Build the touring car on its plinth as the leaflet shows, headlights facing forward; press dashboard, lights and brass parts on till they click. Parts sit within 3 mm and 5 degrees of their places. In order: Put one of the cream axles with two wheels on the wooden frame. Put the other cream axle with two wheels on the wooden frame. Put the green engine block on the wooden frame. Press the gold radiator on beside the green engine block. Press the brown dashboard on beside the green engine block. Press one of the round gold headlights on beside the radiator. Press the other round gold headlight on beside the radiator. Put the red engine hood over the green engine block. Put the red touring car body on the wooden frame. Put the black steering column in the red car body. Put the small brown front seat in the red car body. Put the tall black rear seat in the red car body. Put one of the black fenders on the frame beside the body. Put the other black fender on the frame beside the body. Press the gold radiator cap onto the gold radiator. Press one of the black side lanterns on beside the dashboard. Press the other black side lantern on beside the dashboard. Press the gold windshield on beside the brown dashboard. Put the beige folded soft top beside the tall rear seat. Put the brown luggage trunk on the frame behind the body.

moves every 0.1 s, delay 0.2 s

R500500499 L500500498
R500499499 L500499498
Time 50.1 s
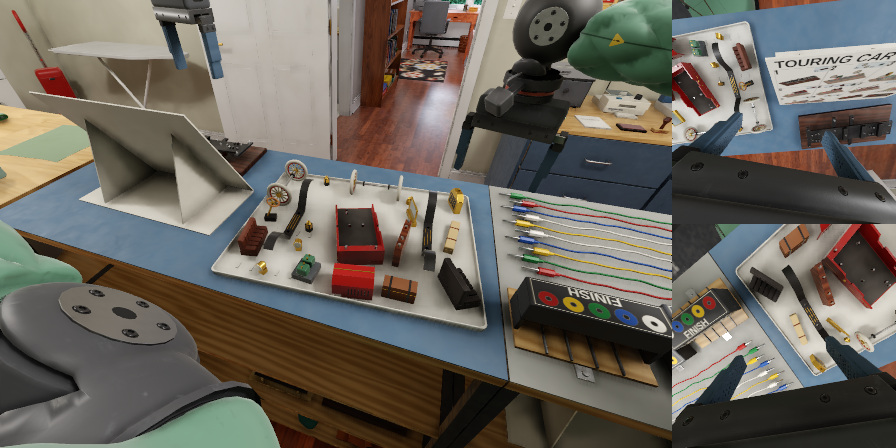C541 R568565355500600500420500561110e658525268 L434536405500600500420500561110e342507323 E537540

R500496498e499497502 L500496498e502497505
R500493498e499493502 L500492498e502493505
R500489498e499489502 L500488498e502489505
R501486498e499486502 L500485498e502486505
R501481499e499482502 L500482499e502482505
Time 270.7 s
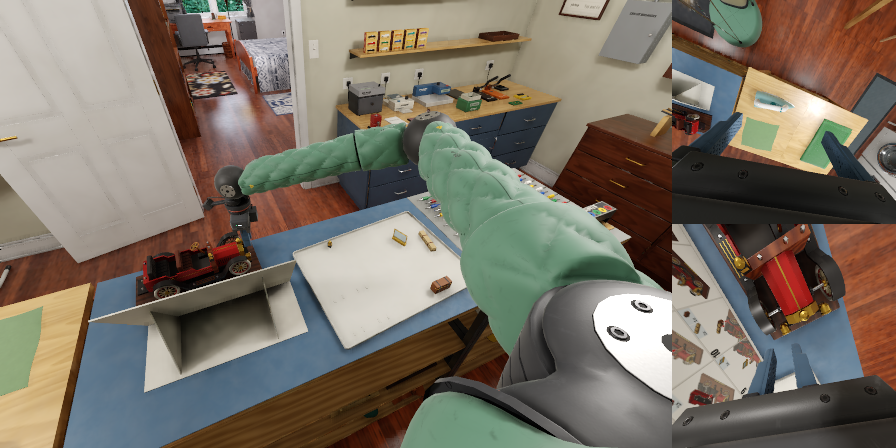C542 R437662411500600500484500599023e555570396 L310534222500600500417500445110e357506106 E466541

R561515525500517500500e541505493
R562515526500517500500e540502492
R562516526500517500500e537503491
R560516525500517500500e535504490
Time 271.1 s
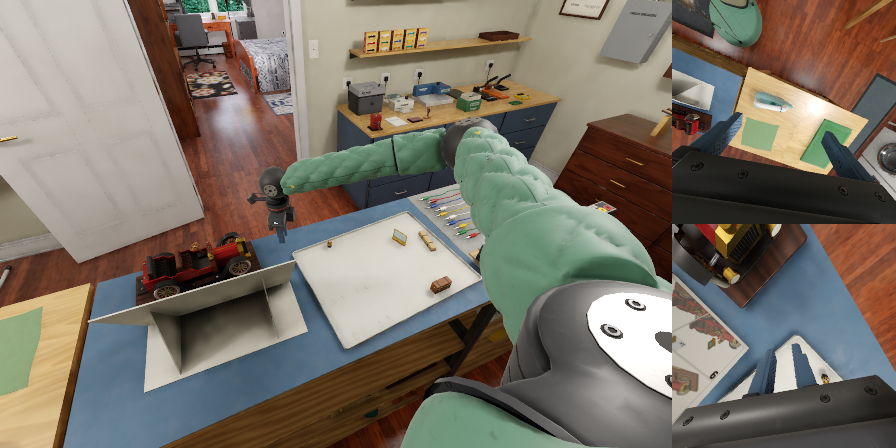C542 R462669422500600500509500600023e576572393 L309535221500600500417500445110e357506106 E466541

R557515524500516500500e531504490
R550517521500514500500e523504492
R541518516500511500500
R527517511500508500500
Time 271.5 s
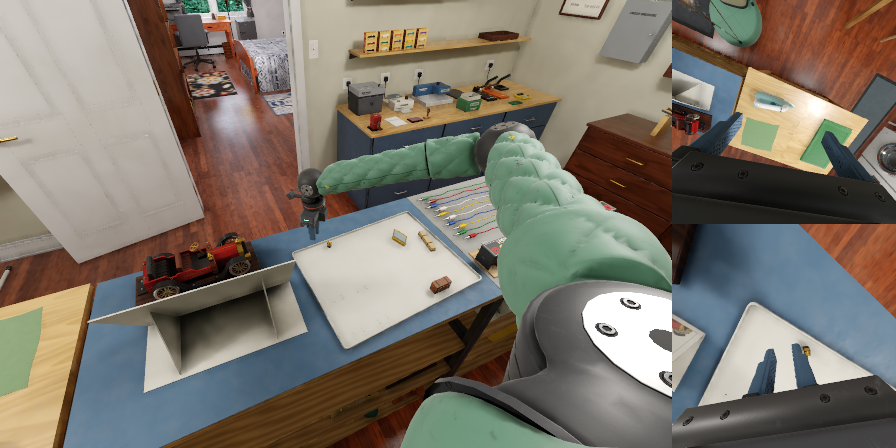C542 R486677432500600500533500595023e593572388 L309535221500600500417500445110e356506106 E466541

R517514506
R507508503500502500500
R503503500
hold
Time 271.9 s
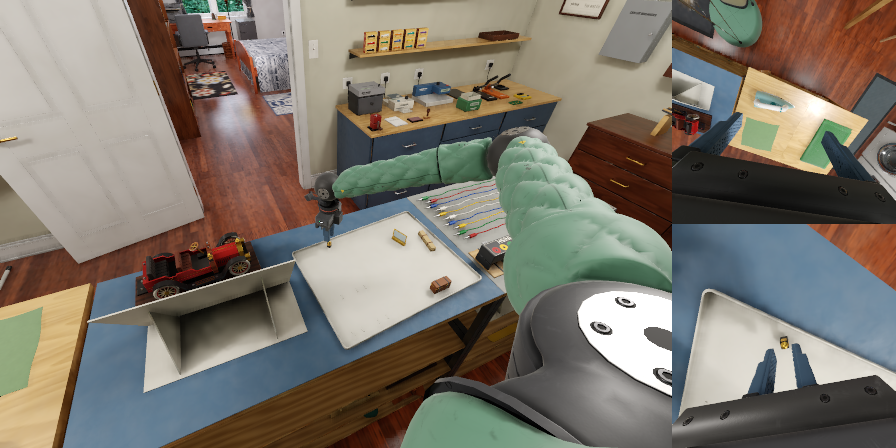C542 R496684436500600499542501591023e599574386 L308534221500600500417500445110e356506107 E466541

hold
hold
hold
hold
R500499500
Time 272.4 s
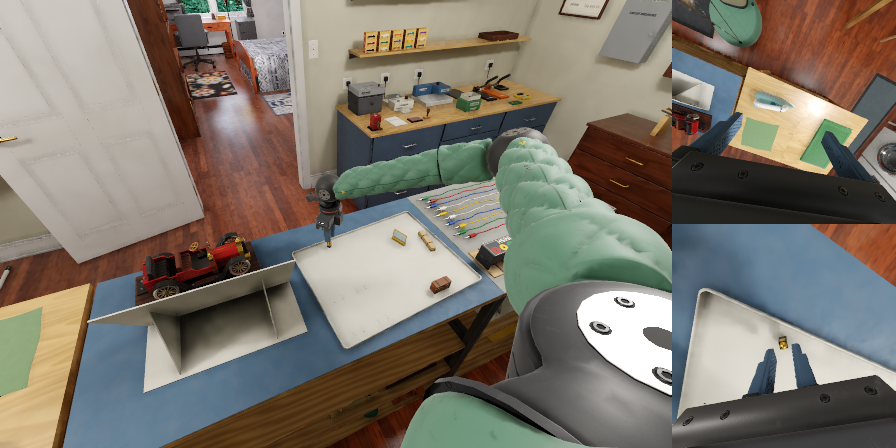C542 R496684437500600500542501591023e599574385 L309534221500600500417500445110e356506107 E466541

hold
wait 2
R501504499500501500504
R501510499500502499500
R501516499
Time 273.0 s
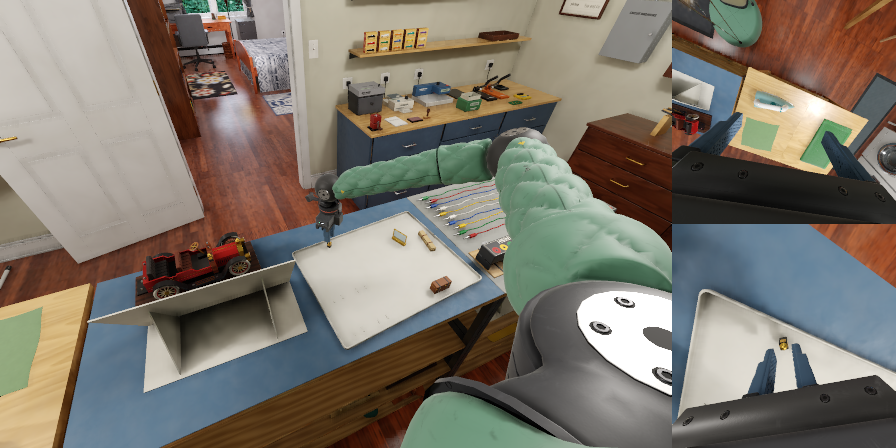C542 R496684437500600500542501591023e599574386 L309534221500600500417500445110e356506106 E466541

R501517500
R502513500
R502508500
hold
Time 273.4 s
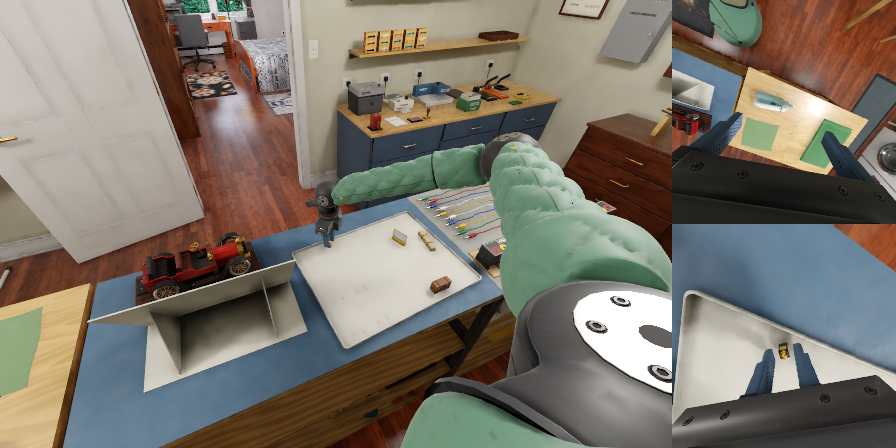C542 R496691436501600499544500590027e597577386 L309535221500600500417500445110e356506107 E466541

hold
R501498499501500501473
hold
R501499500500500500500
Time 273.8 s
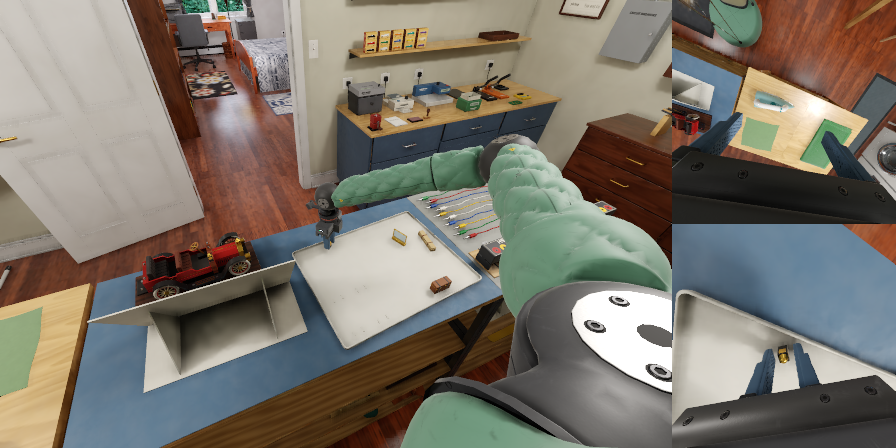C542 R496692436501600500544500590027e596578386 L309534221500600500417500445110e356506106 E466541

hold
hold
hold
hold
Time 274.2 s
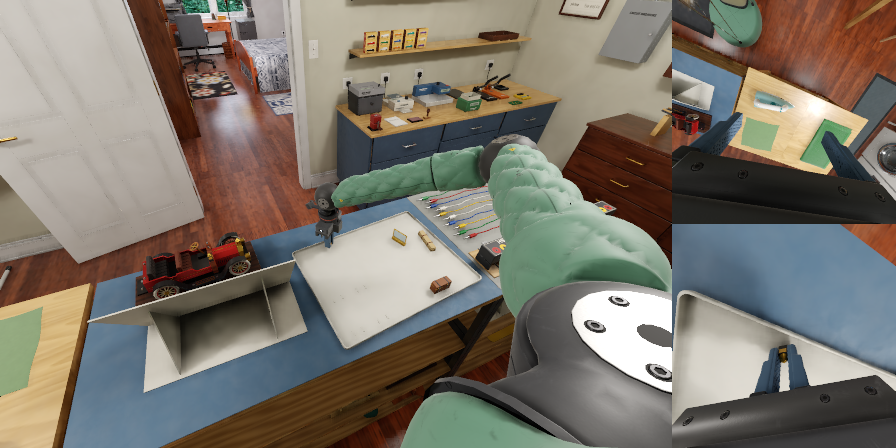C542 R496692437500600500544500590012e596578386 L309534221500600500417500445110e356506107 E466541

R498489500500501500500
R491478500500502500500
R474471502500505500500
R456471503500508500500e463494513
R442474503500510500500
